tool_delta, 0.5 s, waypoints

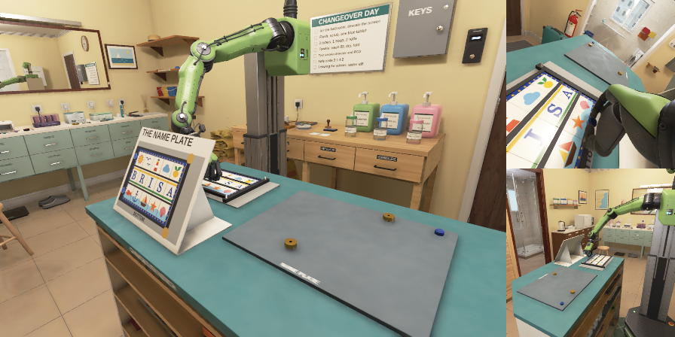R -156 322 845, 2 100 5, 73 2 -68, 6, tips 18 32 106, 18 61 108, 6 45 63, -10 43 56. Base. Camera 367, -1 32 95, 100 3 0

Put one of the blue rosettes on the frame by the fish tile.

R501485496498500500494t500504498i501494498m500499501r500499501 B384500499
